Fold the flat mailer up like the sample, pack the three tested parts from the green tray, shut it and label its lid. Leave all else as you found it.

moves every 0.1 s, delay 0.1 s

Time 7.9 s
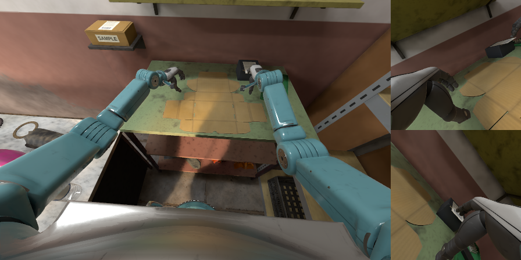C557 R566606396514590541504458591096t515488623i521606624m504606625e566582283 L475610396537589526480535409060t515491624i521416625m504416625e422578295 E504557

hold
R500502500 L501502500
R500506500e503499499 L501505500
R500514501e504499499 L500513501
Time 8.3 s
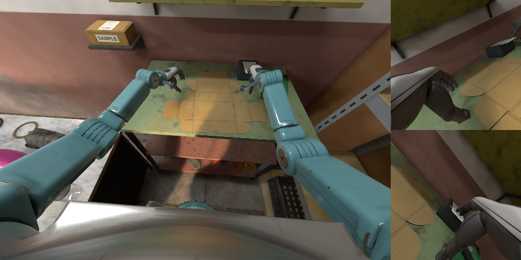C557 R566607396514590541504458591096t515488623i521606624m504606625e566582283 L475610396537589527481535409060t515491624i521416625m504416625e424578295 E504557

R500520501e502500500 L500519501501500500500
R500522501e498501500 L500521501
R500519501e496501500 L500518501
R499514500501501500500e497501500 L500513500
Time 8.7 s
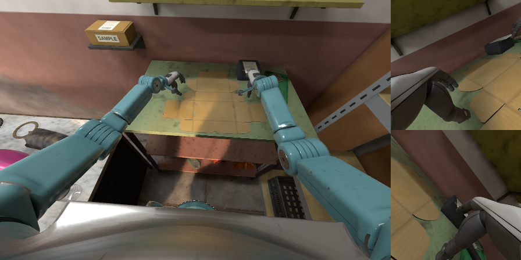C557 R566614397514590541504458591096t515488623i521606624m504606625e566582283 L475617396537589527480536409060t515491624i521416625m504416625e425579295 E504557

R499509499e498502499 L501509499
R496505495500500500500 L503506495
R492504491499498500500 L504506490499500499500
R486504484499495499500 L498505483498502498500
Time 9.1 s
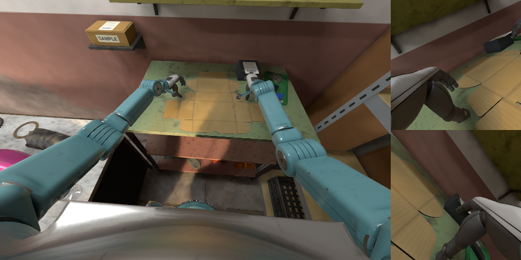C557 R565618396515590542505457590096t513490624i521606624m504606625e566584282 L476620396537589528481537409056t515487624i521416625m504416625e426581294 E504557

R481504477498492499500t502497499e515515481 L490505476497503497500
R477504472498490498500t503496499e519514479 L484505472497504496500t499506500
R475505470498489498500e512515477 L482505471497505496500t498507500
R474505469497488498500t504496499e508515478 L481505470496505496500t498508500
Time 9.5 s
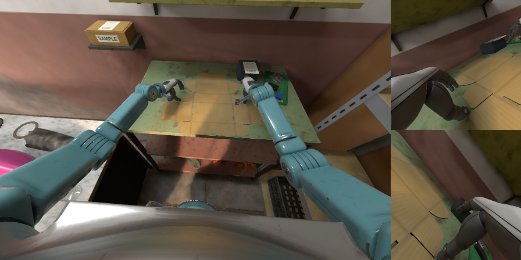C557 R558618388512590541495459591096t513490623i521606624m504606625e570589276 L473620387542588524479535409055t517486624i521416625m504416625e418585288 E504557

R474505469497488498500t505495499 L480505469496505495500t498509500
R475505469498488498500t506496499 L480505469496505495500t497510500
R474505468498488499500t506496499 L480505470496505496500t497511500
R475505469497488499500 L481506471496505496500t496511500
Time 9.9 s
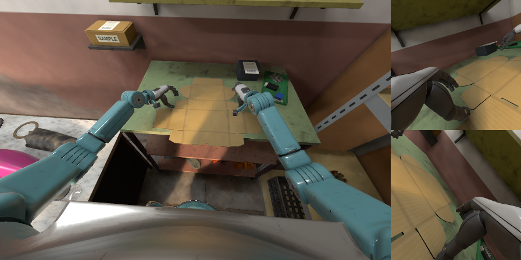C557 R546618374508591540476463590096t514488623i521606624m504606625e575594265 L464620373550585516475532409056t517487624i521416625m504416625e402587278 E504557

R477505471497489498500t506497499 L483506473496505496500t496511500
R484504480498492499500 L488506480497504498500
R491503489499496500500 L493505488498503499500t495511499
R497499496t505499500 L497501495t494511499
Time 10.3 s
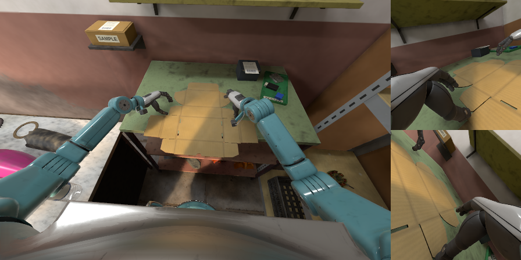C557 R539619364505592538463467587096t516486622i521606624m504606625e578596262 L458621365555583509471529409058t517489625i521416625m504416625e396587273 E504557

R499494499500499500500t504500500 L497496499498501500500
R499491498500495498500 L496492506495501497500t494508499
R498491496499491495500t498501500 L495489512492502494500t496503499
R497494493497487493500t495502501 L495489516489502492500t502495500
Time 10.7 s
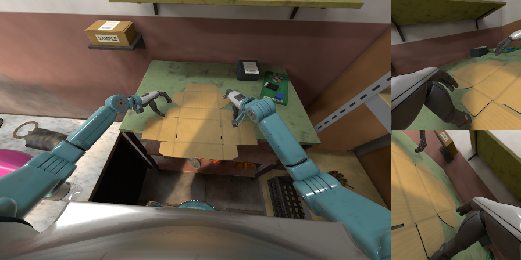C557 R538617363505593538460467586096t520486622i521606624m504606625e580595262 L457619365557582505470526408068t512498624i521416625m504416625e395586274 E504557

R496496491497484492500 L494491519486502490500t504492501
R496498489497483492500 L494492520484503489500
R495498489497483492500 L494492520485503489500
R495498490496483491500 L494493517487502491500t501498500
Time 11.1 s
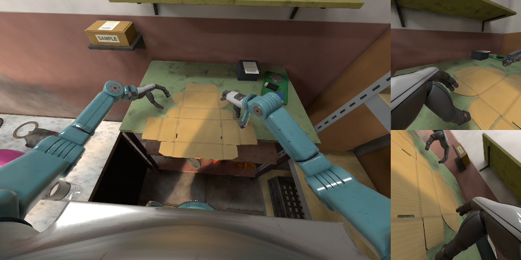C557 R536615358508593535436478574096t515488623i521606624m504606625e588588266 L455614372569571485469510405061t515492624i521416625m504416625e404578288 E504557

R495498490496483491500 L495495513489502493500
R496498490496484492500 L497497508493501496500
R496499490497485493500
R497499493498490495500
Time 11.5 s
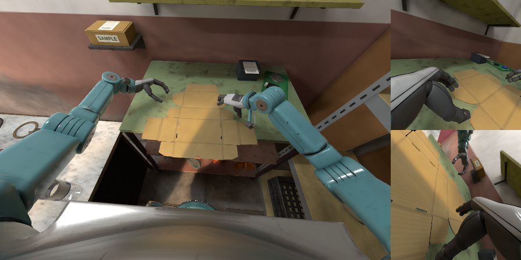C557 R534614354511594533420489559096t515488623i521606624m504606625e590584269 L454611376575562475467501406060t515490624i521416625m504416625e411571296 E504557

R498499497499495497500
R499500499499498499500 L500501500500500500500
hold
R500500500500500500500
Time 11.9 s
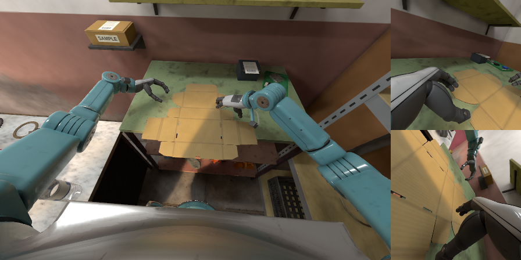C557 R534614352513594532414495550096t515488623i521606624m504606625e591582270 L454612377575561474467500406059t515490624i521416625m504416625e411571296 E504557

hold
hold
R500501500 L500501500e502496501
Re499495498 Le505491502
Re498492497 Le510485504
